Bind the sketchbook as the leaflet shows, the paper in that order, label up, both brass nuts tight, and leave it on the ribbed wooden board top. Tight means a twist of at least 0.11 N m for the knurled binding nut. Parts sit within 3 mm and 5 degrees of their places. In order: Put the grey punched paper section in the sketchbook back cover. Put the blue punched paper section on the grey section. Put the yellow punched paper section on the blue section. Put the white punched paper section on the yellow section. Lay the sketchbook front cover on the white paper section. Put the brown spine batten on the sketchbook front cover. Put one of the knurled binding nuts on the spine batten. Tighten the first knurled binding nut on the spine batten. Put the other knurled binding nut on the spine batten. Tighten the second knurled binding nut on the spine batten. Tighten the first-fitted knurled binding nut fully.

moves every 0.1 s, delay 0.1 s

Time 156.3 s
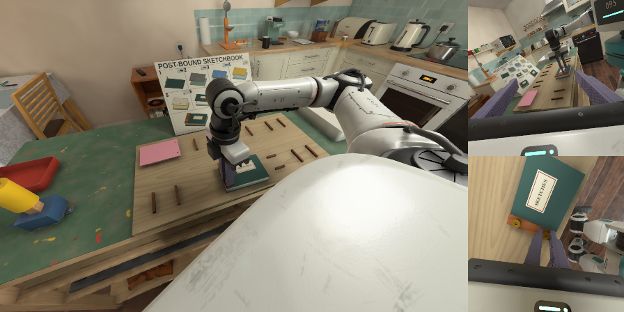C546 R497602320500600500557500418016e568542343 L404552262574507567563527428128e401581168 E455546

hold
hold
hold
R500500500500496500500e499497500
R500500500500477500500e499497500
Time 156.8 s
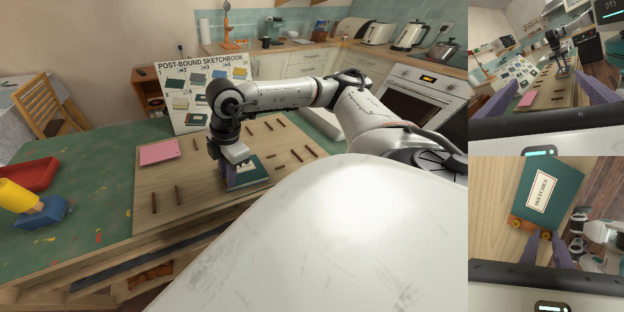C546 R497602320500600500557500418027e568542343 L404552262574507567563527428128e401581168 E455546

R500500500500456500500
R500500500500447500500
R500500500500445500500
R500500500500445500500
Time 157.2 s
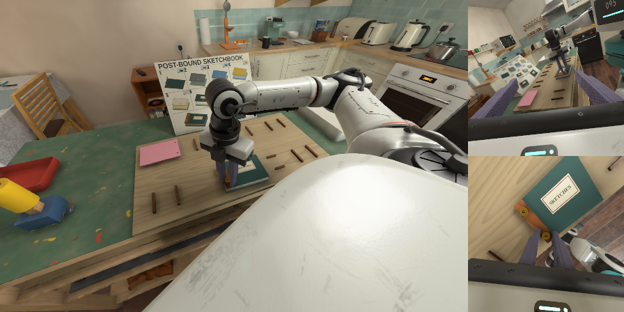C546 R497603320500600500591500460027e568542343 L404552262574507567563527428128e401581168 E455546

R500500500500446501500e502496500
R500500500500446501500
R500499500500445500500
R500500500500445500500
